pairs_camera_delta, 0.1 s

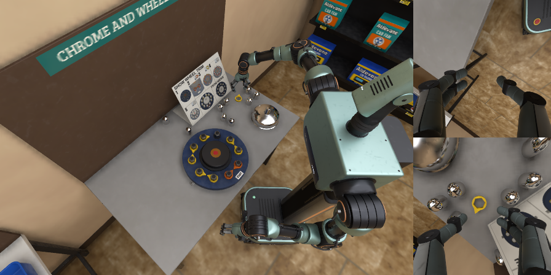R 221 -329 1538, -1 50 86, -98 18 -11, 53, tips 0 -35 145, 12 34 146, -12 34 147. L 111 441 1051, -35 47 81, 90 40 16, 52, tips 0 35 146, 12 -34 146, -12 -34 146. Base. Camera 1292, 0 -50 -87

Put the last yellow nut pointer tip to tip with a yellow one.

R: position x=+3 y=+11 z=+28 rotation rx=+0.3 ry=+1.2 rz=+2.1 grip=+1 thumb thumb_x=+0 thumb_y=+1 thumb_z=+0 index index_x=+0 index_y=+0 index_z=+0 middle middle_x=+0 middle_y=+0 middle_z=+0 | L: position x=+0 y=+0 z=+0 grip=+1 thumb thumb_x=+0 thumb_y=-1 thumb_z=+0 index index_x=+0 index_y=+0 index_z=+0 middle middle_x=+0 middle_y=+0 middle_z=+0
